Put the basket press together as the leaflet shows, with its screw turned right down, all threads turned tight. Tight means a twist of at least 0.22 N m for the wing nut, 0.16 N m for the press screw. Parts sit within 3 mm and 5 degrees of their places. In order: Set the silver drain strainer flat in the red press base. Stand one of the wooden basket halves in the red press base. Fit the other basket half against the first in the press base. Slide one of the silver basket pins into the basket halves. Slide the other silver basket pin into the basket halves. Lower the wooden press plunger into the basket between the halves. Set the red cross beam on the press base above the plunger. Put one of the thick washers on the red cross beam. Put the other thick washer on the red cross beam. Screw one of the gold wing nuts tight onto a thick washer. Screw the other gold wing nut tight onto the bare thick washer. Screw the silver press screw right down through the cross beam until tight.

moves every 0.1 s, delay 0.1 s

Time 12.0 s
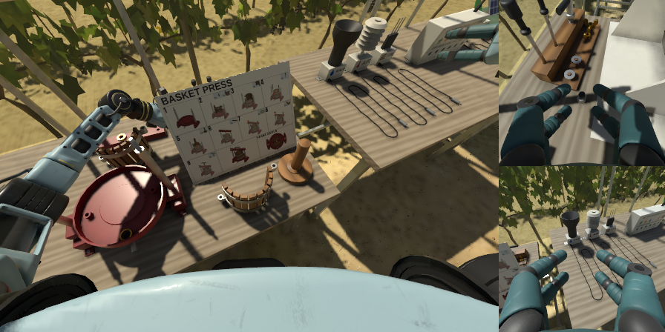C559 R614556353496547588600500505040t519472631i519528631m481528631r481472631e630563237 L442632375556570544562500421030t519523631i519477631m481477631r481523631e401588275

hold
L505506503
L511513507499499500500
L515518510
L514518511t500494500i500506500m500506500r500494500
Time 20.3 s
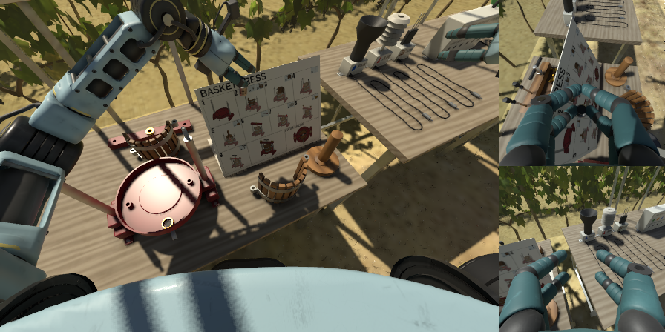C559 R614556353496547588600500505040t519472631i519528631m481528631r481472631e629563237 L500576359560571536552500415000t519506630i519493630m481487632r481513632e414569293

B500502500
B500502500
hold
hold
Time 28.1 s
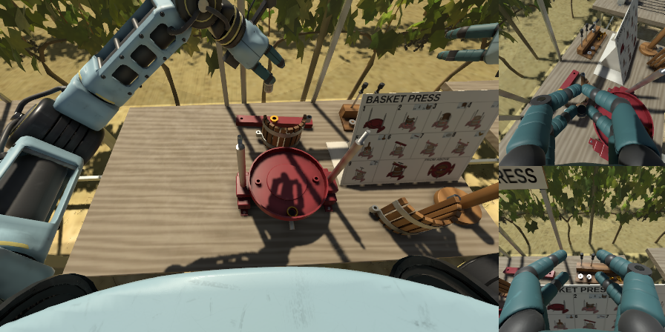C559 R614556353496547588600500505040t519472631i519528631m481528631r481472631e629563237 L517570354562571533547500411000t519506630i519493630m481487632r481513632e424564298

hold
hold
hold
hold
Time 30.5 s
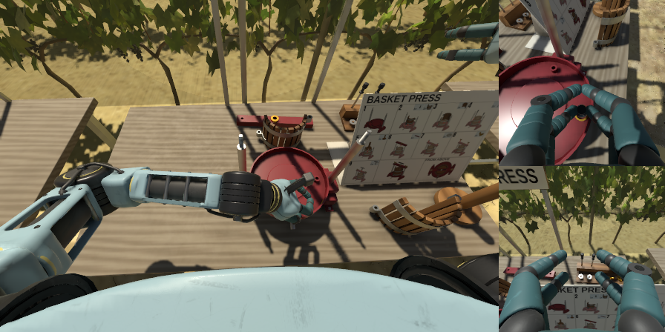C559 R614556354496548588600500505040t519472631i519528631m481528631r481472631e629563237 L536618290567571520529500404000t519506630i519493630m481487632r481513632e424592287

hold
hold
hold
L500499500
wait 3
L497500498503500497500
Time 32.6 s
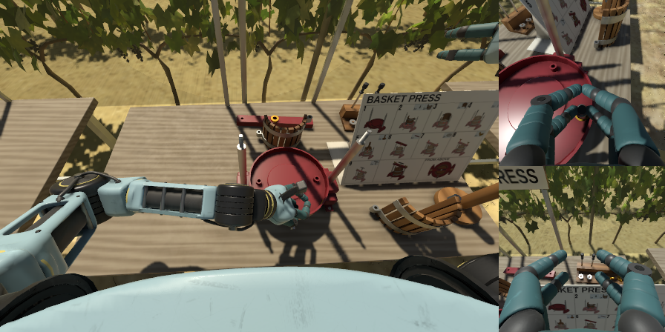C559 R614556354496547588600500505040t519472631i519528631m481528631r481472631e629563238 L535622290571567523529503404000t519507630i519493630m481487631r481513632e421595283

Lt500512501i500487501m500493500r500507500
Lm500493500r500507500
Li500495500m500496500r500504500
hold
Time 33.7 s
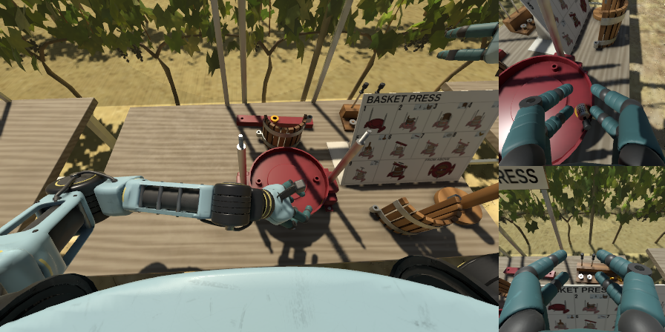C559 R614556354496547588600500505040t519472631i519528631m481528631r481472631e629563237 L533619289571567523529503404025t519521631i519479631m481479631r481521631e419594283

L519463534499500503500
L532466547499500504500
L536471557498500504500
L533476563498499504500
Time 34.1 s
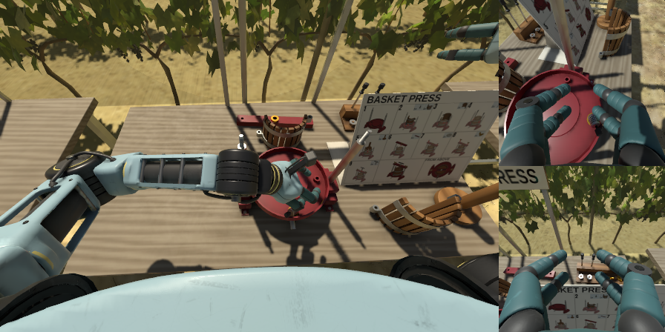C559 R614556354496547588600500505040t519472631i519528631m481528631r481472631e629563237 L538607300569569523529503404031t519524631i519476631m481476631r481524631e426586291

L523484569498498505500
L514492573498498505500
L504502575498497505500e528485507
L496510575498496506500e527489504
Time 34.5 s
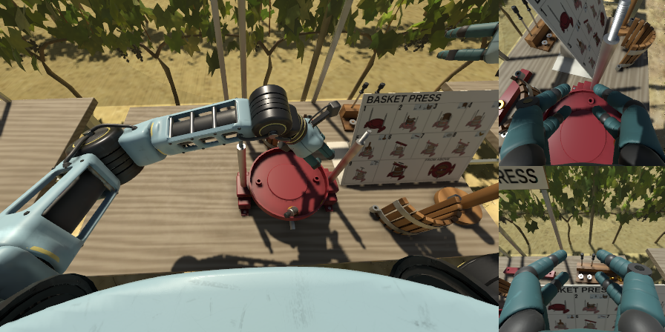C559 R613556354496548588600500505040t519472631i519528631m481528631r481472631e629563237 L547601323564574521529502404031t519524631i519476631m481476631r481524631e438576298

L488514574498496506500
L483516568498497507500
L479512551498499506500
L477509532498500506500
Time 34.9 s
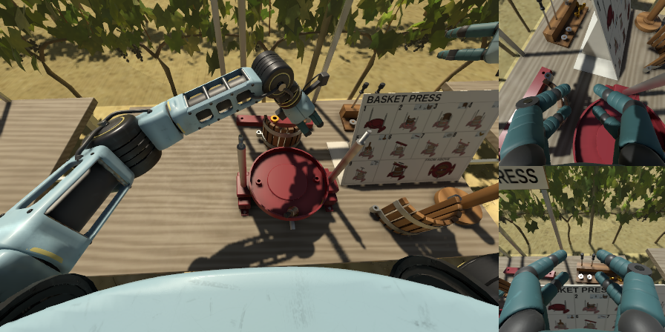C559 R613556353496548588600500505040t519472631i519528631m481528631r481472631e629563237 L545605348558579520532500405031t519524631i519476631m481476631r481524631e448572299

L482504515
L490502505500500502500
L496500500
hold
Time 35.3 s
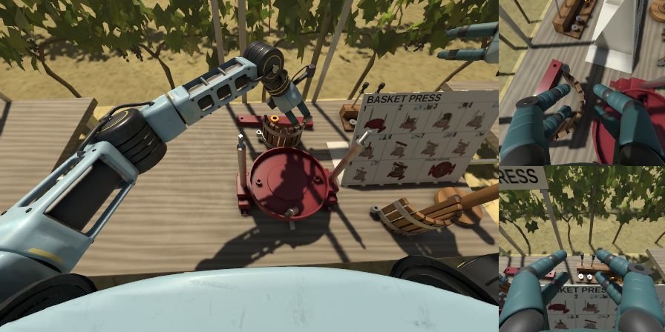C559 R613556353496547588600500505040t519472631i519528631m481528631r481472631e629563237 L539607357554583518532500405031t519524631i519476631m481476631r481524631e450570299

hold
L502500487498497502500t500498499i500504499m500503499r500496499
L504500472495494504500t500494499i500509498m500509498r500491498
L504502452491490505500t500498499i500503499m500503499r500497499
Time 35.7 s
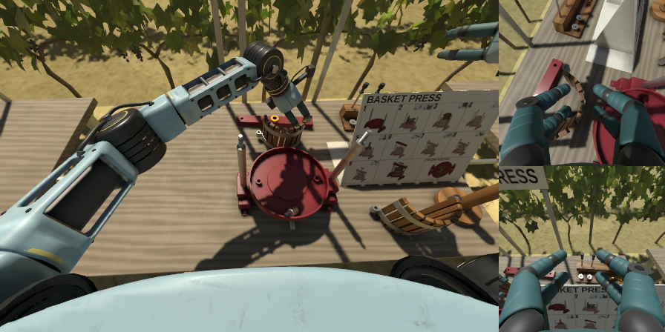C559 R613556353496547588600500505040t519472631i519528631m481528631r481472631e629563237 L539607357553583518532500405031t519524631i519476631m481476631r481524631e450570299

L500504437489488506500t500495499i500508498m500508498r500492498
L493507428488488506500t500502501i500497501m500497501r500503501e483511498
L486509425488488506500e481512497
L480511425488489506500e479515495
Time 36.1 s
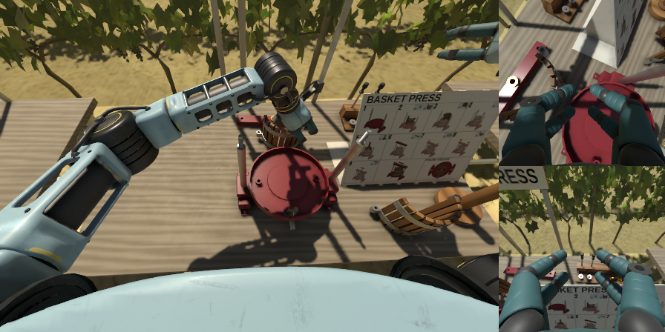C559 R613556353496547588600500505040t519472631i519528631m481528631r481472631e629563237 L540609337545588515545492411019t519519630i519483629m481483629r481517630e445571299

L476512426489490505500
L473513427490492504500
L471514428491492504500
L470514429491493504500
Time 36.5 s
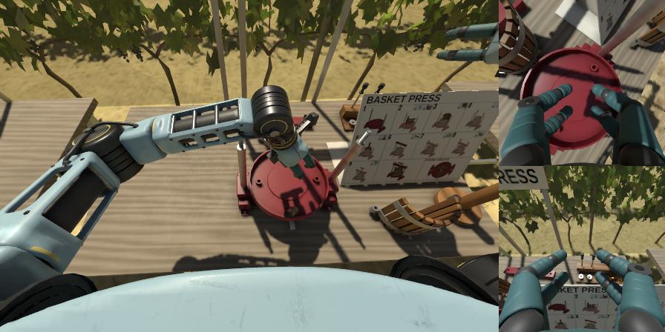C559 R613556353496547588600500505040t519472631i519528631m481528631r481472631e629563237 L533613312539592509557484419026t519522631i519479631m481479631r481521631e436577297

L470514433492493503500
L473512444493495503500
L479509457494496502500
L487505474
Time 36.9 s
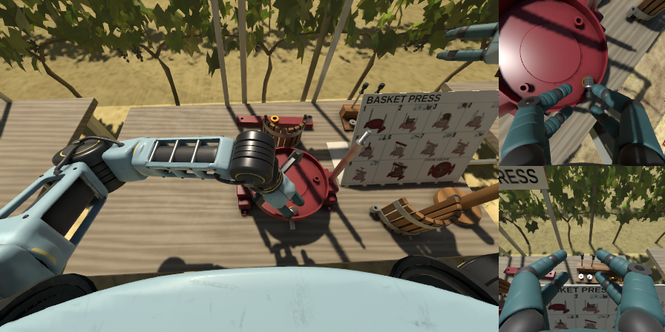C559 R614556354496547588600500505040t519472631i519528631m481528631r481472631e629563237 L523618289535593505564480426026t519522631i519479631m481479631r481521631e429582294

hold
hold
hold
hold
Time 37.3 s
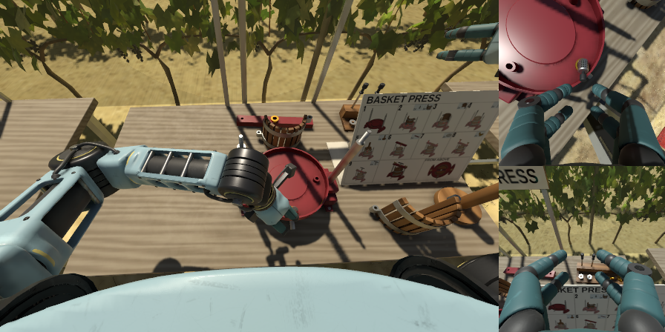C559 R614556354496547588600500505040t519472631i519528631m481528631r481472631e629563237 L520619283534594502565478428026t519522631i519479631m481479631r481521631e427583293

L503509499499500501500
L507517499499500502500
L509523499499500502500
L509522499499500501500t500495500i500504500m500504500r500496500
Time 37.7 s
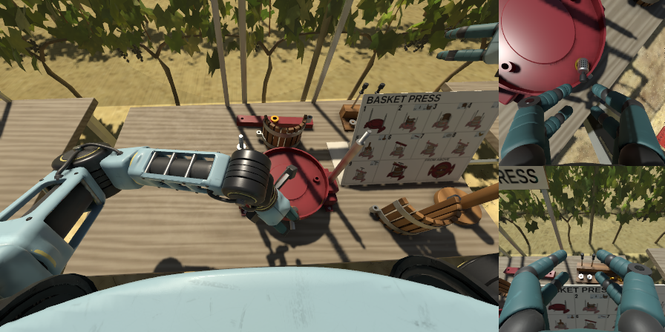C559 R614556354496547588600500505040t519472631i519528631m481528631r481472631e629563237 L521622283533594501566478428026t519522631i519479631m481479631r481521631e428584293

L507521499
L505518499t500495500i500504500r500496500
L503511499t500495500i500504500m500504500r500496500
L501505499t500495500i500504500m500504500r500496500
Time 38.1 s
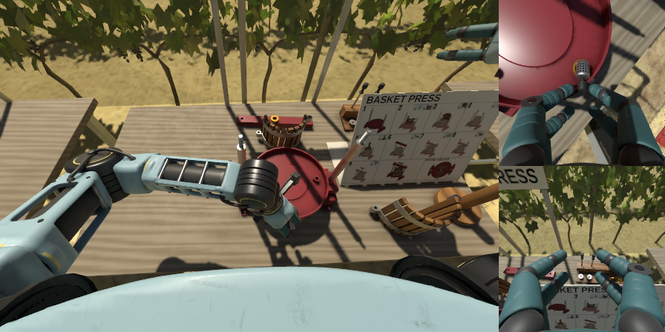C559 R614556354496548588600500505040t519472631i519528631m481528631r481472631e629563237 L524629283532595500566478428018t519517631i519482631m481482631r481518631e431587292

Lt500495500i500504500r500496500
Lt500495500i500504500m500504500r500496500
Lt500500499i500499500m500504500r500496500
Lt500501500r500496501
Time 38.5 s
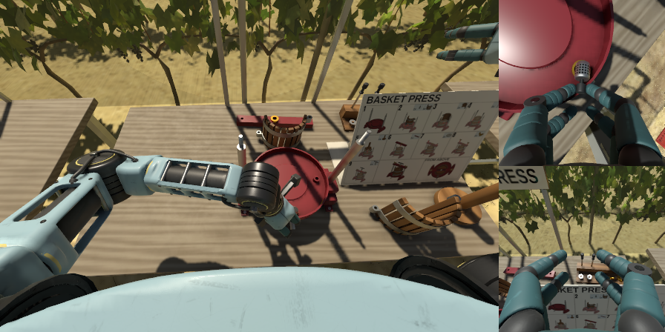C559 R614556354496547588600500505040t519472631i519528631m481528631r481472631e629563237 L524631283532595500566478428011t519512632i519485631m481486631r481514631e431587292

Lm500504500r500496500
Lm500504501r500495500
Lr500494500
Lm500504500
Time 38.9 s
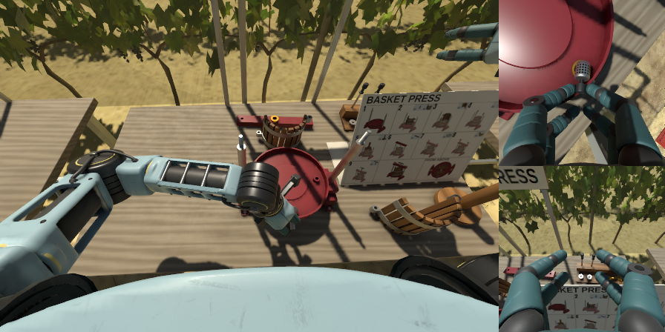C559 R614556354496547588600500505040t519472631i519528631m481528631r481472631e629563237 L524631283532595500566478428013t519513631i519484631m481490631r481510631e431587292

Lt500498499i500502499m500502499r500499499
Lt500493497i500508497m500508496r500493496
Lt500494500i500505501m500504500r500498500
Lt500498499i500503499m500504498r500496498
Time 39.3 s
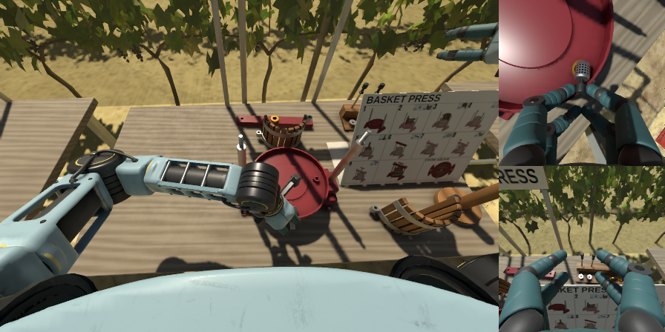C559 R614556354496547588600500505040t519472631i519528631m481528631r481472631e629563237 L524631283532595500566478428010t519512631i519485630m481493631r481506631e431587292

Lt500495497i500510496m500510495r500490495
Lt500491495i500516492m500516491r500484491
Lr500484492
hold
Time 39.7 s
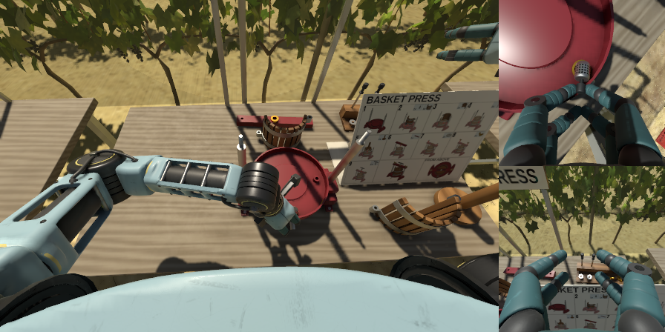C559 R614556354496547588600500505040t519472631i519528631m481528631r481472631e629563237 L524631283532595500566478428008t519511630i519486630m481494630r481505630e431587292

Li500514494
hold
hold
L499488499e502499501
L499476499499498500500
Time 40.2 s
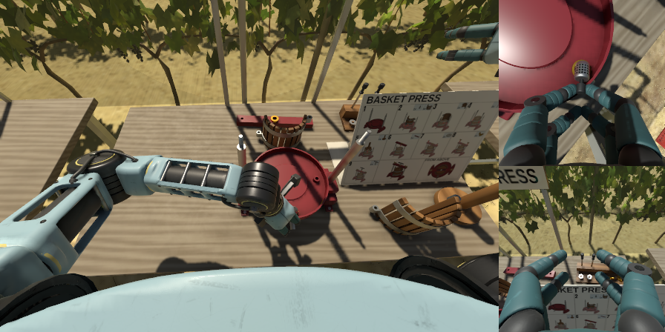C559 R614556354496547588600500505040t519472631i519528631m481528631r481472631e629563237 L524631283532595500566478428008t519511630i519487630m481494630r481505631e431587292

L501470501494490499500
L503472503488480498500
L505480504482470496500
L506487504479465495500
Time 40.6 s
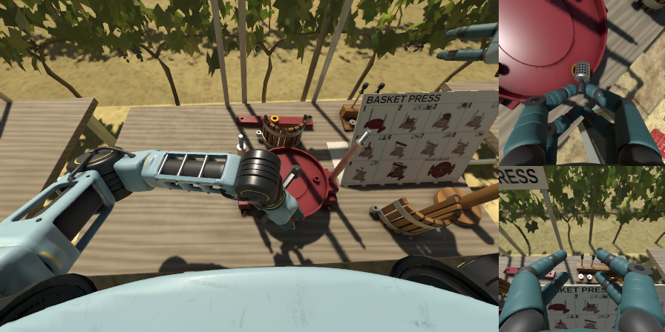C559 R614556354496547588600500505040t519472631i519528631m481528631r481472631e629563237 L524623283533594499570475433008t519511630i519487630m481494630r481505631e432586292

L506492504477463495500
L506494504477463495500
L506495504477463495500
L505495504477463496500
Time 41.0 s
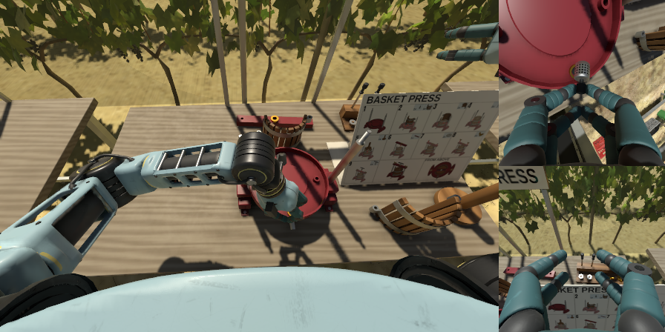C559 R614556354496548588600500505040t519472631i519528631m481528631r481472631e629563237 L527618285542590489588457482008t519511630i519487630m481494630r481505631e431591289

L505495504477462496500
L506495503478462495500e498519484
L506495503478462495500e498520483
L506495503478463495500e499519482
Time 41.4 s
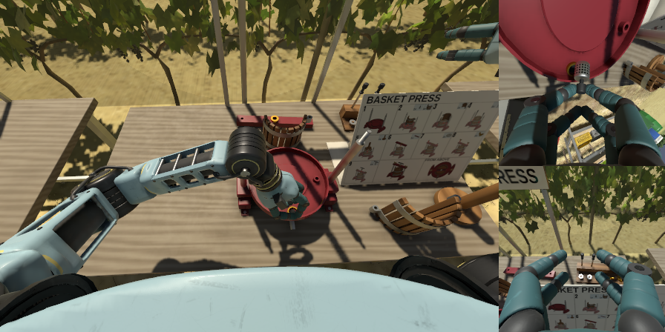C559 R614556354496548588600500505040t519472631i519528631m481528631r481472631e629563237 L530617286552584486582455534008t519511630i519487630m481494630r481505631e430597285

L506495503477463495500
L506495503477463495500
L506495503477462495500
L506495503477462496500
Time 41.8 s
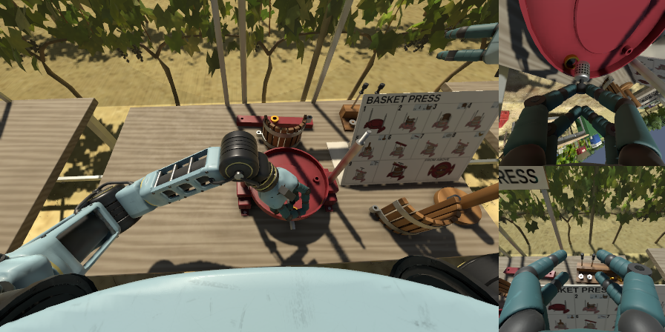C559 R614556354496547588600500505040t519472631i519528631m481528631r481472631e629563237 L532615288563577489554467577008t519511630i519487630m481494630r481505631e429603279

L506497503477463496500
L505500502479465496500
L504509502483472496500
L502517501489481497500
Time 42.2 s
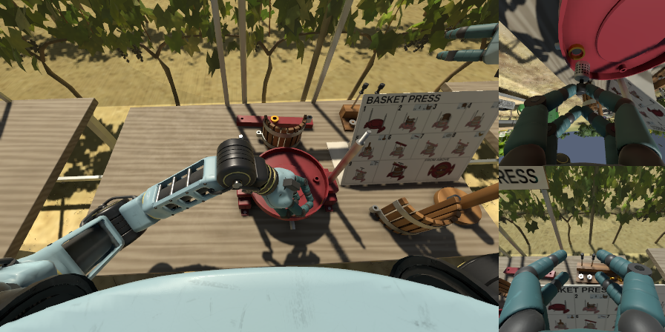C559 R614556354496548588600500505040t519472631i519528631m481528631r481472631e629563237 L535614289569573497518487597008t519511630i519487630m481494630r481505631e431609272

L501516500494490499500
hold
hold
hold
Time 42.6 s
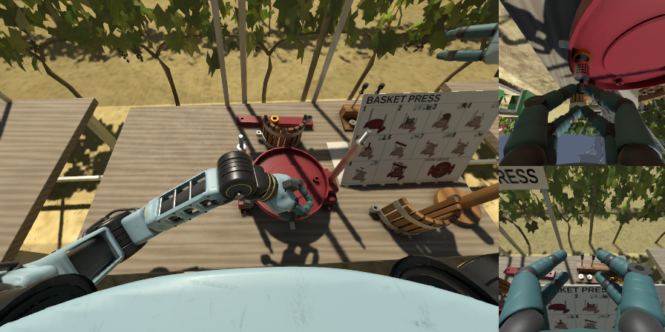C559 R614556354496547588600500505040t519472631i519528631m481528631r481472631e629563237 L536618290571571503496500600008t519511630i519487630m481494630r481505631e431612267

hold
L501501500498500500500
L503503501496500501500
L503504501
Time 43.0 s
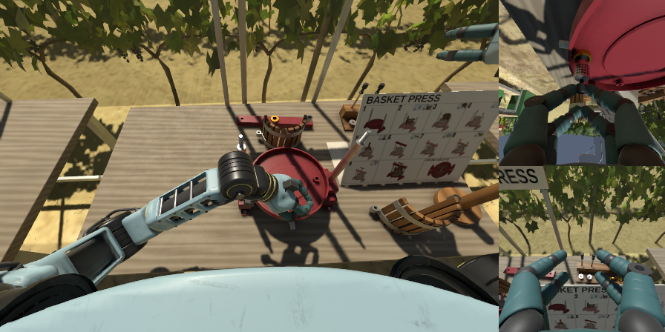C559 R614556354496547588600500505040t519472631i519528631m481528631r481472631e629563237 L536619290570571502496502600008t519511630i519487630m481494630r481505631e431612267

L501505501
L499506500
L499508499
L499508499
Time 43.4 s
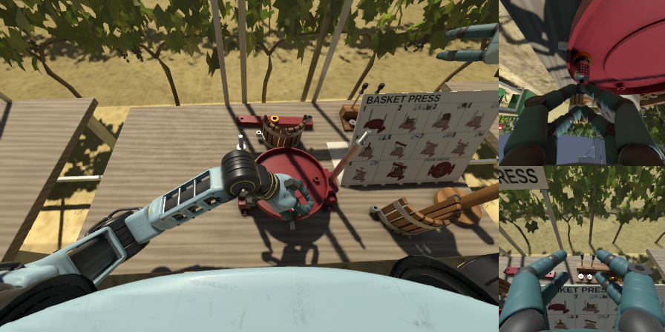C559 R614556354496548588600500505040t519472631i519528631m481528631r481472631e629563237 L537621291570572500496504600008t519511630i519487630m481494630r481505631e432612267

L499508499
L499506499
hold
hold
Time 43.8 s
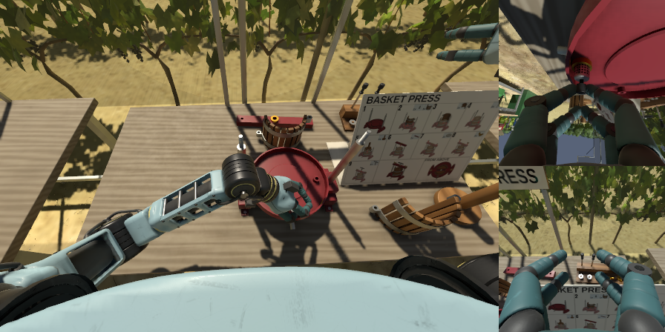C559 R614556354496547588600500505040t519472631i519528631m481528631r481472631e629563237 L537623291570572500496504600008t519511630i519487630m481494630r481505631e432613266

hold
Lt500495498i500507497m500508496r500492496
Lt501500500i500499500m500501500r500501500
Lt500502500i500498500m500498500r500502500
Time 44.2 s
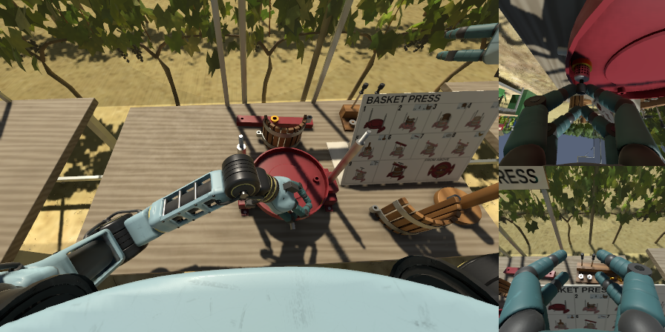C559 R614556354496547588600500505040t519472631i519528631m481528631r481472631e629563237 L537624291570572500496504600009t519511630i519486630m481493630r481505631e431613266

Lt500504500i500496500m500496500r500504500
Lt500510500i500491500m500488500r500513500
Lm500488500r500513500
Lt500505500i500497500
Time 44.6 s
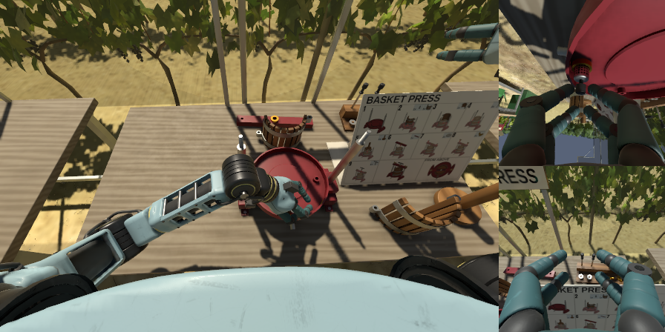C559 R614556354496547588600500505040t519472631i519528631m481528631r481472631e629563237 L537624291570572500496504600022t519518631i519480630m481486631r481513631e431613266

Li500501500
hold
Lr500501500
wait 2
L491490499
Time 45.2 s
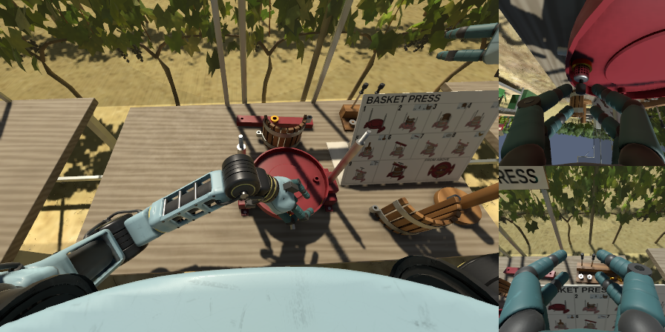C559 R614556354496547588600500505040t519472631i519528631m481528631r481472631e629563237 L537624291570572500496504600025t519521631i519479630m481480631r481520631e431613266

L484480499501502500500t500503500i500497500m500496500r500504500
L485467499506510500500
L494459499513520500500
L509454499522533500500
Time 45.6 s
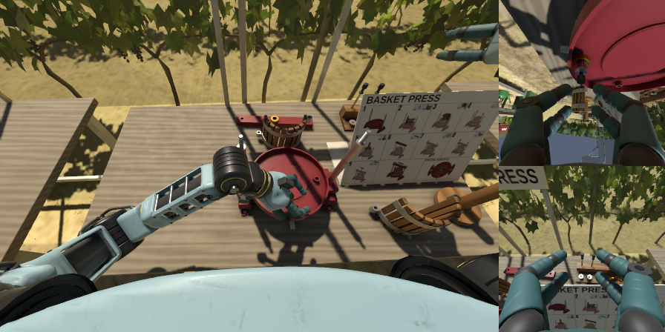C559 R614556354496547588600500505040t519472631i519528631m481528631r481472631e629563237 L533616290570572499502500600030t519523631i519477630m481477631r481523631e429611268

L521454501528542500500e530469545
L528457503531547500500
L528461507533548499500
L524467512534548498500
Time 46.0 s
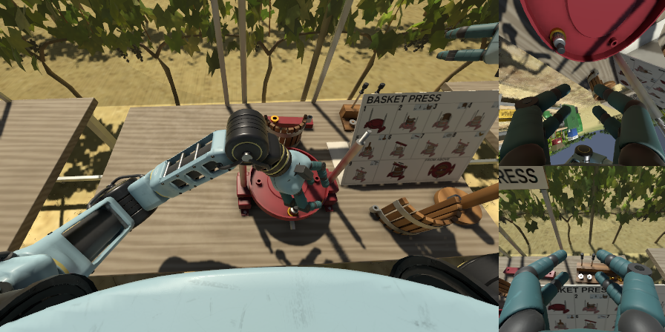C559 R614556354496548588600500505040t519472631i519528631m481528631r481472631e629563237 L540601291566574489548470582031t519524631i519476630m481476631r481524631e437601282

L519474519535548497500
L515484528536547497500
L511493536537546497500
L506503546538545497500e511476511
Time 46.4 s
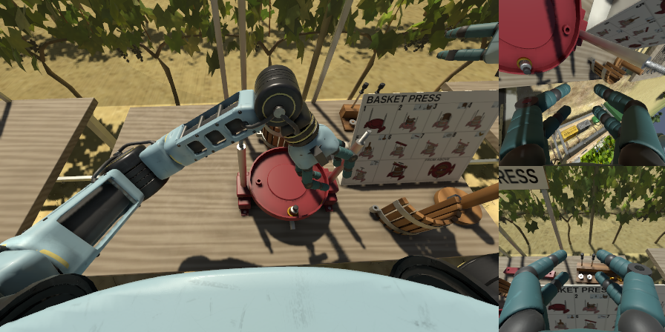C559 R613556354496547588600500505040t519472631i519528631m481528631r481472631e629563237 L547593299560579484579445525031t519524631i519476630m481476631r481524631e446587293

L501511554539544497500
L496518561539541498500
L491522566539538499500
L487524569538535500500
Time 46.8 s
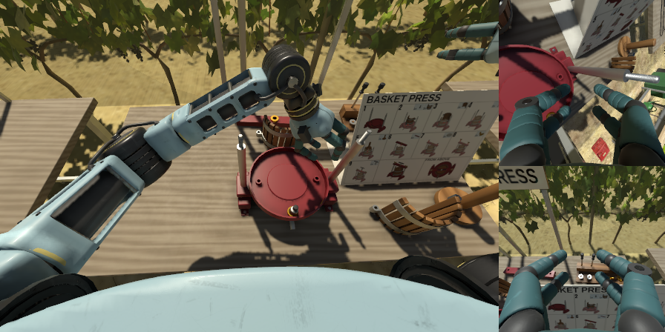C559 R613556353496547588600500505040t519472631i519528631m481528631r481472631e629563237 L547597318555583491573447457031t519524631i519476630m481476631r481524631e450578297

L485522570537532501500
L483520569536529502500
L482517566534525503500
L484513556529520503500
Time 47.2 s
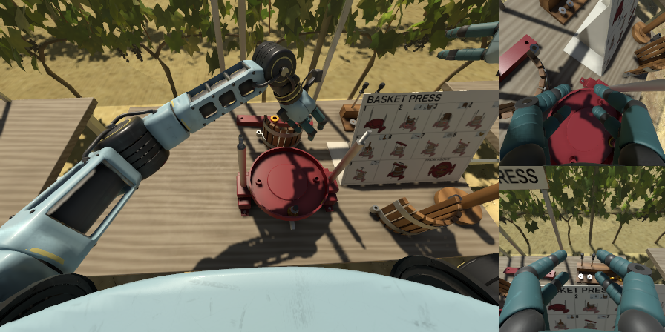C559 R613556353496548588600500505040t519472631i519528631m481528631r481472631e629563237 L543604342553584506548475416031t519524631i519476630m481476631r481524631e450574298

L487509542523515502500
L492505524514509501500
L495503511
hold
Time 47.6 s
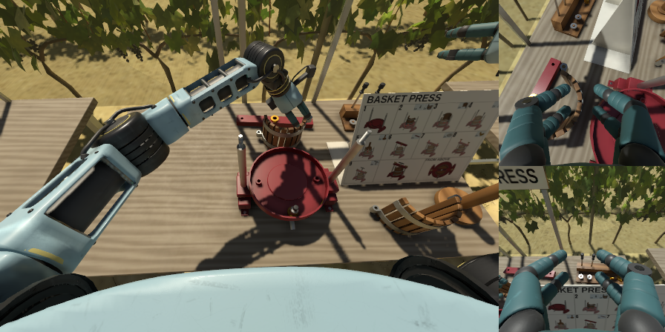C559 R613556353496548588600500505040t519472631i519528631m481528631r481472631e629563237 L539607356553583516533497406031t519524631i519476630m481476631r481524631e451571299

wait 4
L499500498
hold
hold
hold
L499511498
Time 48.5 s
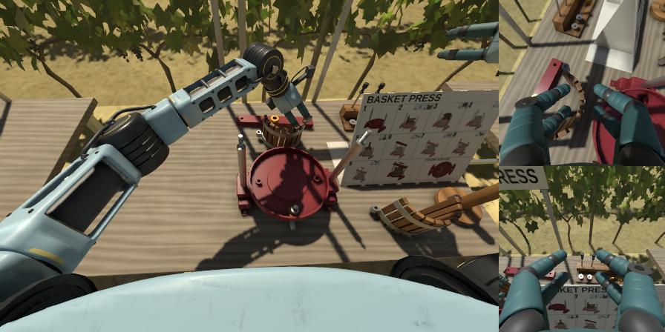C559 R613556353496547588600500505040t519472631i519528631m481528631r481472631e629563237 L539608357553583518532499405031t519524631i519476630m481476631r481524631e451572299

L498522499501500501500
L498530499
L498529499
L499527498
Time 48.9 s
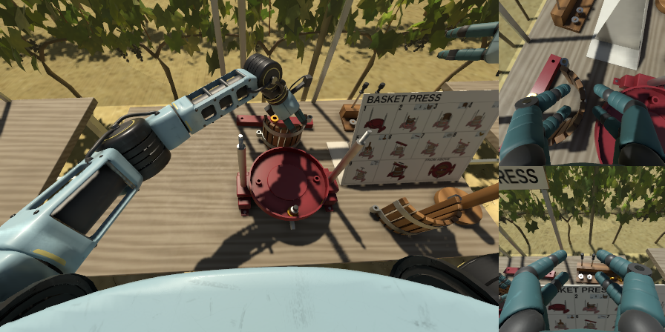C559 R613556353496548588600500505040t519472631i519528631m481528631r481472631e629563237 L539615357552583518532500405031t519524631i519476630m481476631r481524631e451574298

L499523499t500496500i500504500m500504500r500495500
L499521499
L499519499m500504500r500495500
L499513499t500496500i500504500m500504500r500495500
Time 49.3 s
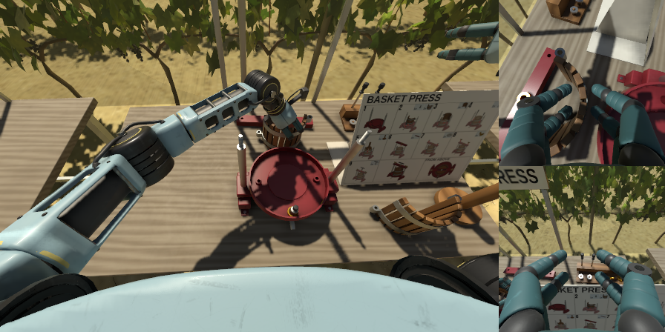C559 R613556353496548588600500505040t519472631i519528631m481528631r481472631e629563237 L539624357553583518532500405025t519521631i519479630m481479631r481521631e452577297

Lm500504500r500495500
Lt500496500i500504500m500504500r500495500
Lt500496500m500504500r500495500
Li500503500m500504500r500495500
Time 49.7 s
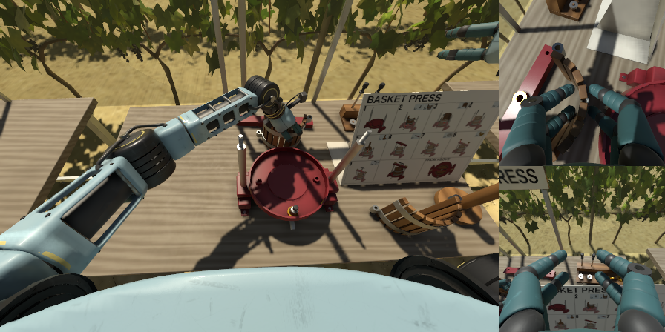C559 R613556353496548588600500505040t519472631i519528631m481528631r481472631e629563237 L539626357552583518532500405018t519517631i519482630m481482631r481516631e452579296

Lt500496501i500503501m500504501r500501500
Lt500496501i500503501m500504501r500501500
Lt500496500i500504500m500505500
Lt500494500i500505500m500506500
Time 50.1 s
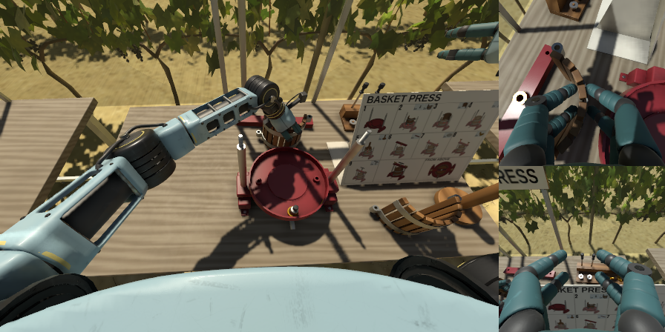C559 R613556353496547588600500505040t519472631i519528631m481528631r481472631e629563237 L539626357552583518532500405010t519512632i519486631m481487632r481516631e452579296

Lt500499500i500505500m500501500
Lt500494497i500508497m500509496r500491497
Lt500485492i500522488m500524487r500477489
Lt500476486i500533478m500534477r500465479
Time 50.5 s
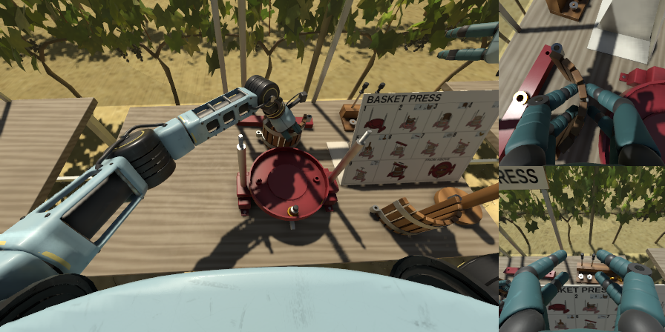C559 R613556353496547588600500505040t519472631i519528631m481528631r481472631e629563237 L539626357552583518532500405006t519511631i519489631m481489632r481514631e452579296

Lt500475484i500535475m500536474r500464476
Lt500475485i500534476r500465477
Lt499476486m500535475
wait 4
L498498499
hold
hold
hold
L499485498
L499470497e498493502
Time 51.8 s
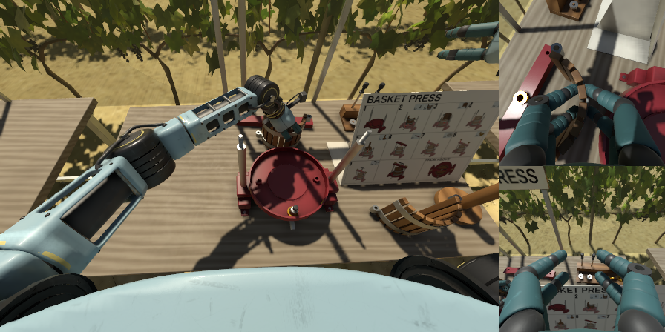C559 R613556353496548588600500505040t519472631i519528631m481528631r481472631e629563237 L539626357552583518532500405003t519510630i519490631m481490631r481513630e452579296

L499448493500499499500
L498434487500497500500
L497424481500496500500
L497424474500495500500
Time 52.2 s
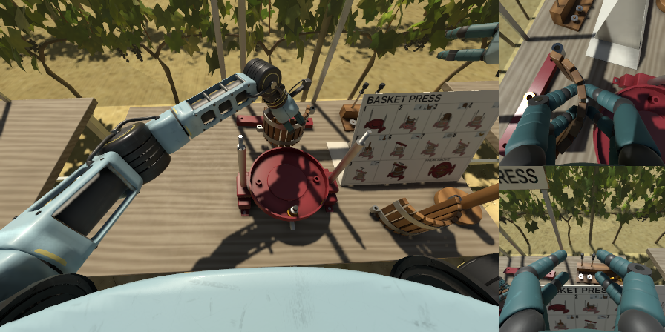C559 R613556353496548588600500505040t519472631i519528631m481528631r481472631e629563237 L539612355553583519533500406003t519509630i519489631m481490631r481513630e449575297

L498436459500494500500
L498454443500493500500
L499479430500492500500e482504499
L499501423500492500500i500535475
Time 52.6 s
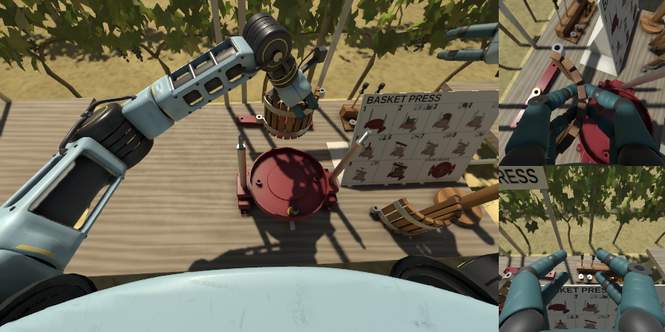C559 R613556353496547588600500505040t519472631i519528631m481528631r481472631e629563237 L538590343551583523540500408003t519509630i519489631m481490631r481513630e443567300

L499517422500493501500
L499524423
L498523425499502500500
L497520431499508500500
